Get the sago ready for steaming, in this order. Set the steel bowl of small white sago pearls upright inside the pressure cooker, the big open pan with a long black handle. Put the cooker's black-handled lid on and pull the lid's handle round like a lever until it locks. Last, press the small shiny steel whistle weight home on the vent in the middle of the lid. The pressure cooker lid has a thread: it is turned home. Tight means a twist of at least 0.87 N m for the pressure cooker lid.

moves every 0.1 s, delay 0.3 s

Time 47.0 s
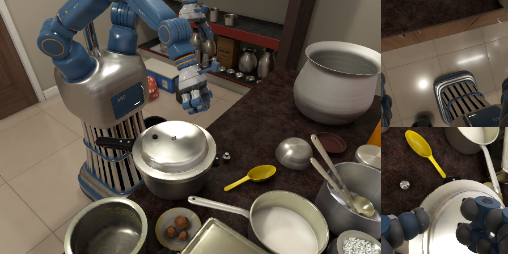C540 R508615403537580453456470415025t500475608i515524610m485522610e433554480 L499602496513593466424487436114t500572616i515430618m485429617e442522567

R531535503499502495500t500501500i500499500m500499500
R518542500499502496500t500505497i500495498m500495498
R507545498t500502501i500498501m500499501
R501545498t500503499i500497499m500497499
R499543499t500498502i500501501m500501501
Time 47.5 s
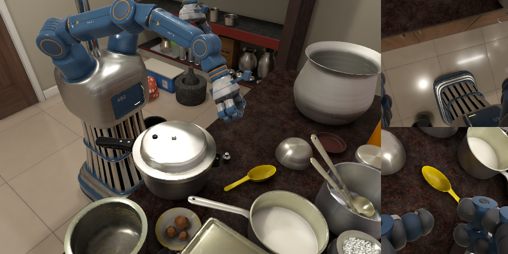C540 R533627406543573448447474419020t500478607i515521609m485520609e445579477 L499602496513593466424487436114t500572616i515430618m485429617e442522567

R499536498t500499501i500500501
R499524499
R499513500
hold
hold
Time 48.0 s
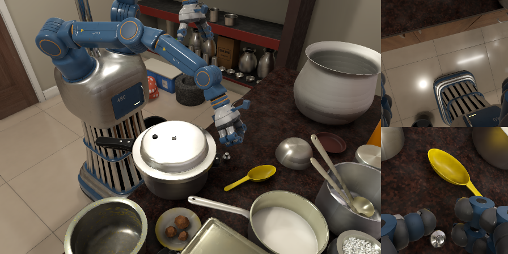C540 R534652405544572447446474420016t500480607i515519609m485519609e447595475 L499602496513593466424487436114t500572616i515430618m485429617e442522567

R497510495
R494522490
R495527491
R496525495
R493519502502500502500
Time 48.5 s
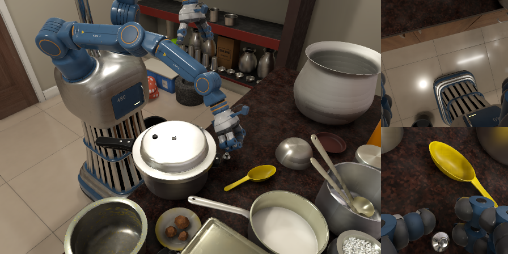C540 R533657403544572447446474420017t500480608i515519610m485519609e447599473 L499602496513593466424487436114t500572616i515430618m485429617e442522567

R491511508505500505500
R488504513508500507500
R486502515510500509500e500489504
R485501516510500509500e500489503 Le499499498
R485501517510500509500
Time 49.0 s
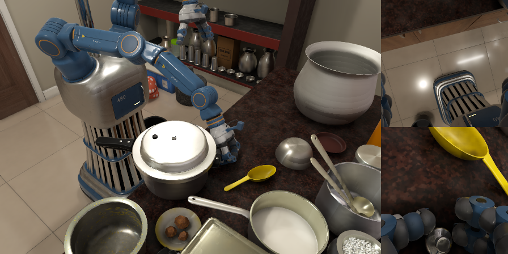C540 R530667403542575449447475419017t500480608i515519610m485519609e447602471 L499602496513593466424487436114t500572616i515430618m485429617e442522567

R484501517510500509500
R486499517510500509500m500499500
R486500516510500509500
R486501514509500508500
R489500511507500506500
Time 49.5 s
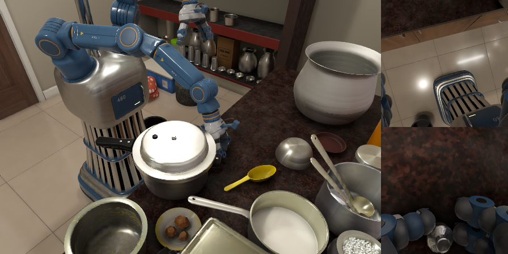C540 R522668412528589464450482415017t500480608i515519610m485520610e447595473 L499602496513593466424487436114t500572616i515430618m485429617e442522566

R493500507505500504500
R497500504m500499499
R499500501
hold
hold
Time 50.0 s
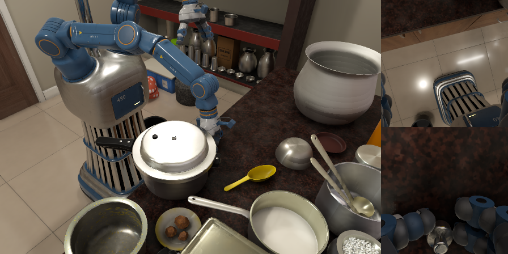C540 R516669418515596479453488413017t500480608i515519610m485519610e446593471 L499602496513593466424487436114t500572616i515430618m485429617e442522566

hold
hold
R499500500
hold
R500500500
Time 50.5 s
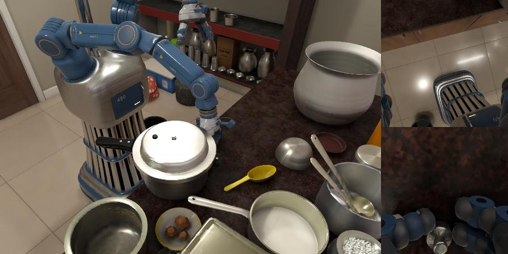C540 R516669418515597479453488413017t500480608i515519610m485519609e446593471 L499602496513593466424487436114t500572616i515430618m485429617e442522566

hold
hold
Rt500497500i500503499m500503500
Rt500490500i500508499m500509500
Rt500487500i500509500m500510501
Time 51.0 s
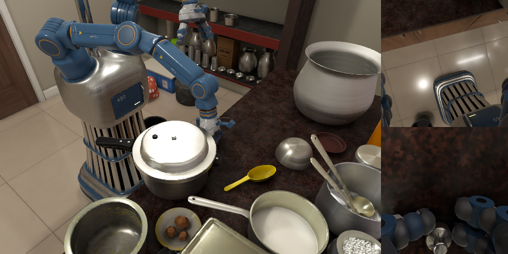C540 R516669418515596479453488413017t500480608i515519610m485519609e446593471 L499602496513593466424487436114t500572616i515430618m485429617e442522566

Rt500487500
Rt500490500m500504500
hold
hold
Rt500497502i500501500
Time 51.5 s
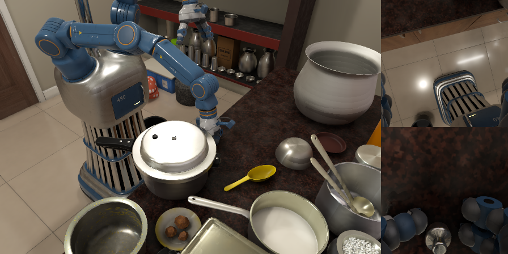C540 R516669418515596479452488413033t500470607i515526609m485527610e446593471 L499602496513593466424487436114t500572616i515430618m485429617e442522566

Rt500499502
R498500503
R495500505t500500502
R494501507501499500500t500501501
R493502507t500501501
R493503507t500501501
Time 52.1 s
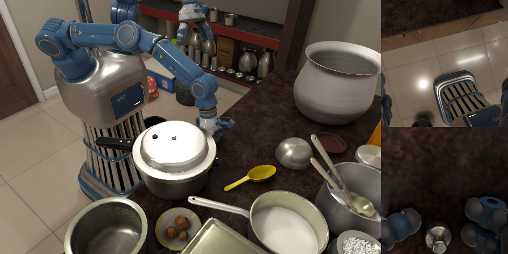C540 R515668419515596479452488413040t500466608i515528610m485528609e446591472 L499602496513593466424487436114t500572616i515430618m485429617e442522566

R494504506501500501500t500501501
Rt500501501
hold
hold
R497503500t500505500i500495499m500495500
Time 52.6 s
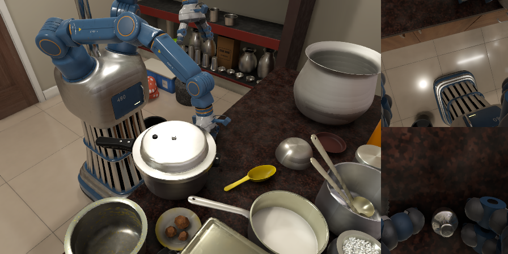C540 R513668422516597480453490412036t500470608i515529610m485528609e446587475 L499602496513593466424487436114t500572616i515430618m485429617e442522566

R496502500i500495500
Rt500505500i500495500
Rt500505500i500495500m500495500
Rt500504500i500495500m500495500
R499501500t500504500i500495500m500495500
